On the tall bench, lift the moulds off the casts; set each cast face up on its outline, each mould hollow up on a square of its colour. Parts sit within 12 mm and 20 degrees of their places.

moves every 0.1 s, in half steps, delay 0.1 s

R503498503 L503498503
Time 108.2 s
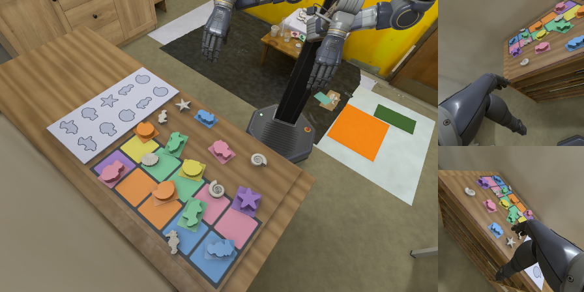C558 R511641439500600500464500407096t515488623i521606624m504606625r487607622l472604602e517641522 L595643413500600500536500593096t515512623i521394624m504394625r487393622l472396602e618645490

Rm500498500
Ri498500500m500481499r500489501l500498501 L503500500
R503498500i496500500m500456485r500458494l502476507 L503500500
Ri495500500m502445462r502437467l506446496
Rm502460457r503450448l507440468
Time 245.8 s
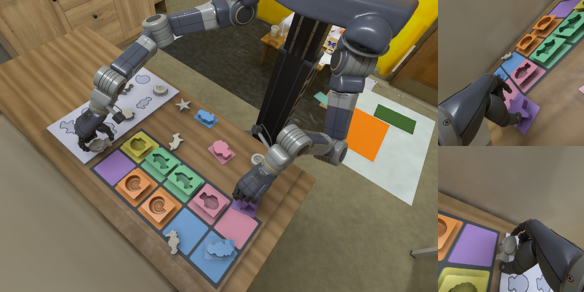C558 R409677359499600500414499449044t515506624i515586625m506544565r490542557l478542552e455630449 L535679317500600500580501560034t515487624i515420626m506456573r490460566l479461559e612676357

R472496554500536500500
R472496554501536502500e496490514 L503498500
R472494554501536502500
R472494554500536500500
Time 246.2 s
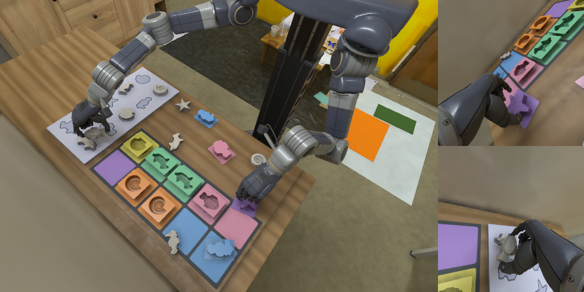C558 R402677370499600500403499474044t515506624i515586625m506544565r490542557l478542552e455629453 L536680317500600500581500559037t515489624i515417626m506456574r490460566l478461560e613677357

R473496553500536500500
R472496554500536500500
R470494552500536500500
R472494554500536500500
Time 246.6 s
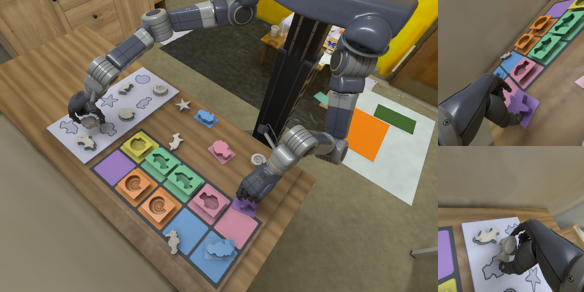C558 R395676382500600500400500502044t515506624i515586625m506544565r490542557l478542552e454629454 L536679317500600500581500559037t515489624i515417626m506456574r490460566l478461560e613677357

R472494554501536502500e497488497
R472496554503538500500
R473496553500536500500
R477504547500536500500
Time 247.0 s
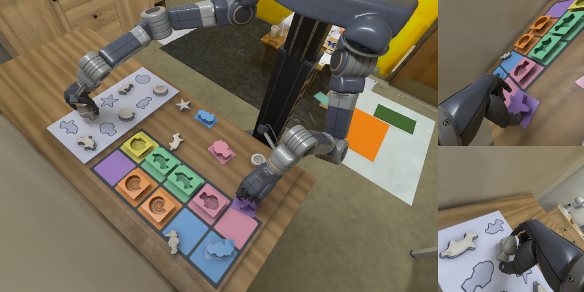C558 R388675393500600501404500529044t515506624i515586625m506544565r490542557l478542552e454627454 L536679317500600500581500559037t515489624i515417626m506456574r490460566l478461560e613676357

R480512542500536500500
R485522530500530500500
R489532522501522502500
R498538510501512502500
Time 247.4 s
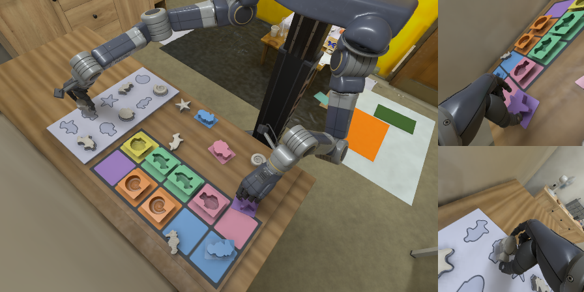C558 R384679401500600500414500552044t515506624i515586625m506544565r490542557l478542552e455628451 L536679317500600500581500559037t515489624i515417626m506456574r490460566l478461560e613676357

R501538504
R504532502
R503524500500500500500
R503514500
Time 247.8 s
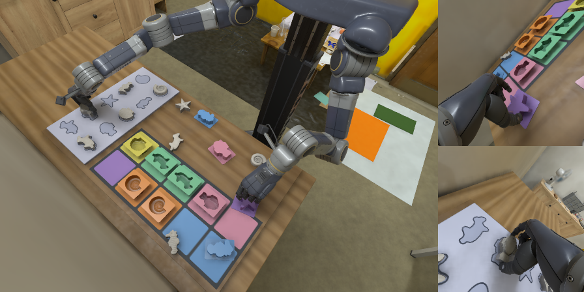C558 R383687402500600501416499554044t515506624i515586625m506544565r490542557l478542552e456632449 L536679317500600500581500559037t515489624i515417626m506456574r490460566l478461560e613676357

R503508500
hold
hold
hold
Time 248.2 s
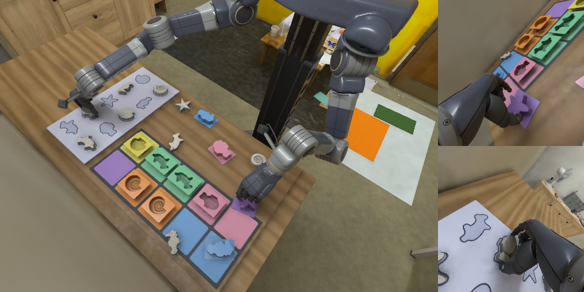C558 R383689402500600501416499554045t515506624i515586625m506544565r490542557l478542552e456632449 L536679317500600500581500559037t515489624i515417626m506456574r490460566l478461560e613676357

R504498502t500504500i500496500
R504500502t501500500i500499500
Rt500498500i500502500
R501498502t500497500i500503500
Rt500496500i500504500
Rt500493500i500508500m500500502r500500502l500499501
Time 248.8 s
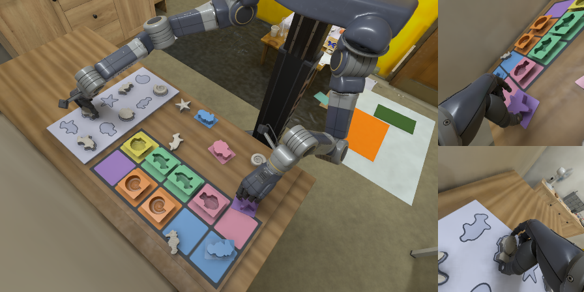C558 R383690402500600501416499555049t515503624i515589625m506544565r490542557l478542552e456633449 L536679317500600500581500559037t515489624i515417626m506456574r490460566l478461560e613676357

R503498500i500507500m500499505l501498503
Rm500500506r500499506l500499502
Rm500500506r500500504l501499505 L503502500
Rm500500505r500500504 L503512500
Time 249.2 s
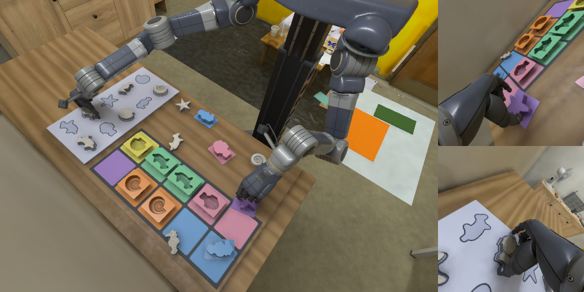C558 R383690402500600501416499555058t515497624i515596625m506544570r490541562l478540554e456633449 L536679317500600500581500559037t515489624i515417626m506456574r490460566l478461560e613677357

Rl500499504 L503524500502500499500
Rr500500502l500500502 L501534502
Rr500499501 L501540502
Rr500499501 L503534500
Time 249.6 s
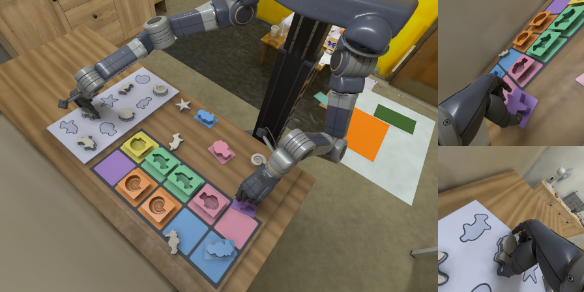C558 R383690402500600501416499555058t515497624i515596625m506544574r490541565l479539559e456633449 L536685317500600501581499559037t515489624i515417626m506456574r490460566l478461560e613679362

Rr500499501l500500501 L503522500t500496500i500504500
L501512502t500488500i500512500
L503506500i500512500e506500498
Re499490498 Lt500489500i500512500
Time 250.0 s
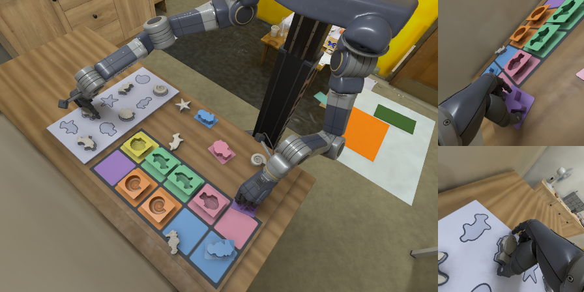C558 R383690402500600501416499554058t515497624i515596625m506544574r490540566l478539560e456633449 L536690317500600501581499559026t515482625i515425626m506456574r490460566l478461560e614680364

Lt500500499i500503499
Lt500495499i501508498m500500499r500500498l500500499
Lt501489498i502513497m500500497r500500497l501500497
Lt501486497i502513497
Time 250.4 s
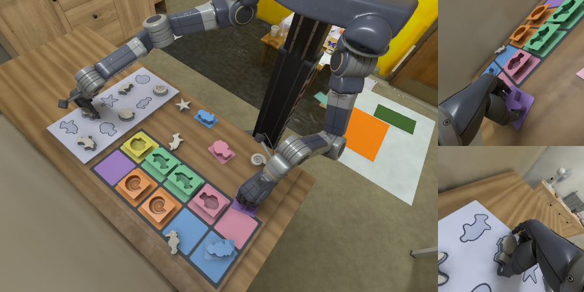C558 R383690402500600501416499554058t515497624i515596625m506544574r490540566l478539560e456631449 L536690317500600501581499559024t515481624i515429625m506456573r490460565l478461559e615680364

Lt501484497i501514497m500500497r500500497l501499497
L501498502i501514497m500500497r500500497
R503490500 L501490502m500500497r500500497l500500498
R503480500 L501480502m500500497r500500497l500500498
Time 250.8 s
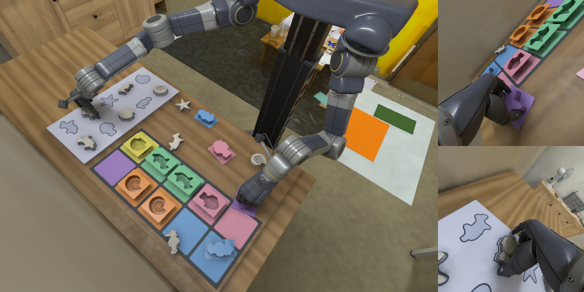C558 R383690402500600501416499555058t515497624i515596625m506544574r490540566l478539560e456631449 L536690317500600501581499559022t515479624i515429625m506456569r490460561l479460556e614680363

R503464503 L503464500
R504454502497500500500 L501452502m500500497r500499497l500499498
R512450496492494499500 L498448501507494502500
R524454488485488497500t500497500i500503500 L493450501517490505500i502515497m500500497l500499498
